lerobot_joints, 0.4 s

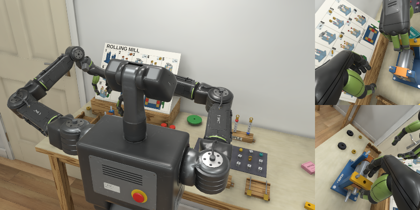R joints 99 -3 -87 79 104 -56 -10, 399 213 152, 1 2 -100, -1 100 2, 37, tips 15 21 124, 24 73 125, 6 73 125, -10 41 62, -21 39 56. L joints 86 76 -60 97 106 -82 -21, 453 363 210, 0 0 -100, -71 70 0, 36, tips 15 -21 124, 21 -72 125, 4 -73 125, -12 -73 122, -27 -75 109. Torso joints 366. Base. Camera -545 -265 821, 81 29 -51, 35 -94 2
{"right_j1.pos": 98.9, "right_j2.pos": -2.7, "right_j3.pos": -87.3, "right_j4.pos": 79.1, "right_j5.pos": 103.8, "right_j6.pos": -56.0, "right_j7.pos": -9.8, "right_grip.pos": 39, "right_thumb_x.pos": 15.0, "right_thumb_y.pos": 20.6, "right_thumb_z.pos": 124.2, "right_index_x.pos": 23.8, "right_index_y.pos": 72.7, "right_index_z.pos": 125.2, "right_middle_x.pos": 5.9, "right_middle_y.pos": 72.9, "right_middle_z.pos": 125.1, "right_ring_x.pos": -9.8, "right_ring_y.pos": 40.5, "right_ring_z.pos": 61.8, "right_little_x.pos": -21.4, "right_little_y.pos": 39.0, "right_little_z.pos": 56.4, "left_j1.pos": 86.4, "left_j2.pos": 75.6, "left_j3.pos": -60.5, "left_j4.pos": 96.8, "left_j5.pos": 106.2, "left_j6.pos": -81.6, "left_j7.pos": -21.1, "left_grip.pos": 38, "left_thumb_x.pos": 15.1, "left_thumb_y.pos": -21.1, "left_thumb_z.pos": 124.2, "left_index_x.pos": 21.3, "left_index_y.pos": -71.9, "left_index_z.pos": 125.4, "left_middle_x.pos": 3.8, "left_middle_y.pos": -72.5, "left_middle_z.pos": 125.4, "left_ring_x.pos": -12.5, "left_ring_y.pos": -73.3, "left_ring_z.pos": 122.0, "left_little_x.pos": -27.2, "left_little_y.pos": -74.7, "left_little_z.pos": 108.8, "t1.pos": 366.4, "forward.pos": 0.0, "left.pos": 0.0, "turn_left.pos": 0.0}

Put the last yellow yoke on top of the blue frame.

{"right_j1.pos": 102.6, "right_j2.pos": -3.2, "right_j3.pos": -84.6, "right_j4.pos": 76.8, "right_j5.pos": 107.3, "right_j6.pos": -59.4, "right_j7.pos": -10.5, "right_grip.pos": 39, "right_thumb_x.pos": 15.1, "right_thumb_y.pos": 21.0, "right_thumb_z.pos": 124.7, "right_index_x.pos": 24.0, "right_index_y.pos": 72.8, "right_index_z.pos": 125.1, "right_middle_x.pos": 5.8, "right_middle_y.pos": 72.9, "right_middle_z.pos": 125.1, "right_ring_x.pos": -9.8, "right_ring_y.pos": 40.5, "right_ring_z.pos": 64.5, "right_little_x.pos": -20.6, "right_little_y.pos": 38.8, "right_little_z.pos": 59.1, "left_j1.pos": 86.4, "left_j2.pos": 75.7, "left_j3.pos": -60.5, "left_j4.pos": 96.8, "left_j5.pos": 106.2, "left_j6.pos": -81.6, "left_j7.pos": -21.1, "left_grip.pos": 38, "left_thumb_x.pos": 14.8, "left_thumb_y.pos": -20.3, "left_thumb_z.pos": 124.2, "left_index_x.pos": 21.2, "left_index_y.pos": -72.3, "left_index_z.pos": 125.3, "left_middle_x.pos": 3.8, "left_middle_y.pos": -72.2, "left_middle_z.pos": 125.3, "left_ring_x.pos": -12.4, "left_ring_y.pos": -73.3, "left_ring_z.pos": 122.0, "left_little_x.pos": -27.1, "left_little_y.pos": -74.7, "left_little_z.pos": 108.7, "t1.pos": 366.7, "forward.pos": 0.0, "left.pos": 0.1, "turn_left.pos": 0.0}
